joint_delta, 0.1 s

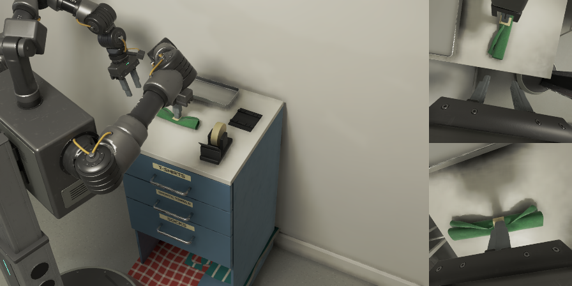R joints 102 -13 -123 64 -61 26 -26, 572 32 26, 0 1 -100, 28 -96 -1, 0. L joints 112 37 -118 114 -53 10 93, 507 192 92, 8 -28 -96, -96 -27 0, 45. Torso joints 727. Base. Camera -454 -1250 1441, 50 53 -69, 71 -70 -2

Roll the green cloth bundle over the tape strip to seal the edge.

R505492495477497518487500 L501500501502499500502501 B500500500
